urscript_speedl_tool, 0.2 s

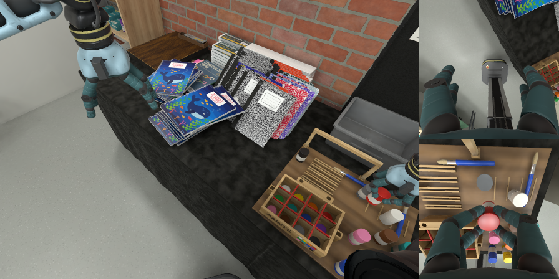R 536 585 258, 1 100 0, 75 -1 -66, 12, tips 19 -14 129, 19 14 130, -19 13 130, -19 -15 130. L -193 292 343, 0 100 0, 98 0 21, 112, tips 19 66 131, 19 -66 131, -19 -66 131, -19 66 131. Base. Camera 718, 0 78 63, 100 0 0

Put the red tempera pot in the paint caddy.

speedl(in_tool([-0.181, -0.126, -0.002, 0.00, 0.00, 0.00]), a=5) # right
rq_move(255) # right
set_thumb([0.000, 0.000, 0.000]) # right
set_index([0.000, 0.000, 0.000]) # right
set_middle([0.000, 0.000, 0.000]) # right
set_ring([0.000, 0.000, 0.000]) # right
speedl(in_tool([0.000, 0.000, 0.000, 0.00, 0.00, 0.00]), a=5) # left
rq_move(0) # left
set_thumb([0.000, 0.000, 0.000]) # left
set_index([0.000, 0.000, 0.000]) # left
set_middle([0.000, 0.000, 0.000]) # left
set_ring([0.000, 0.000, 0.000]) # left
set_base([0.000, 0.000, 0.00])
